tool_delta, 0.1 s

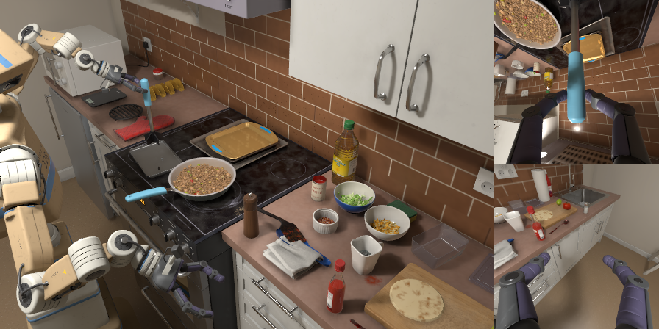R -99 792 646, 86 48 -17, -19 0 -98, 84, tips 0 -50 146, 0 50 147. L -421 666 1547, 80 57 18, -22 0 98, 22, tips 0 19 145, 0 -20 146. Base. Camera 1946, -2 56 83, 100 3 0

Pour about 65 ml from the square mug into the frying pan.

R500500500500500500499t500500500i500501499 L500500500500500500485t500471484i500543473 B494460553
